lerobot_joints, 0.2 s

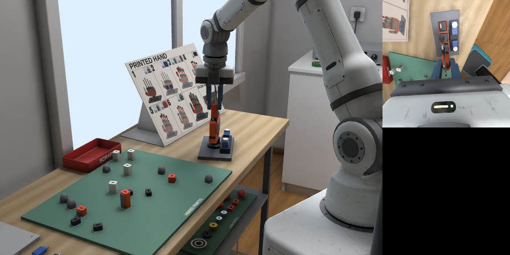R joints 8 30 96 0 55 -140, 608 -77 166, -1 0 -100, -74 -67 1, 20. Torso joints 475. Base. Camera -359 812 600, 72 -59 -36, -64 -77 0
{"j1.pos": 7.9, "j2.pos": 29.8, "j3.pos": 95.7, "j4.pos": -0.2, "j5.pos": 55.1, "j6.pos": -140.2, "grip.pos": 18, "t1.pos": 475.4, "forward.pos": 0.0, "left.pos": 0.0, "turn_left.pos": 0.0}

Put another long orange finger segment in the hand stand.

{"j1.pos": 7.9, "j2.pos": 30.3, "j3.pos": 95.9, "j4.pos": -0.2, "j5.pos": 54.3, "j6.pos": -140.2, "grip.pos": 0, "t1.pos": 475.5, "forward.pos": 0.1, "left.pos": 0.0, "turn_left.pos": 0.0}
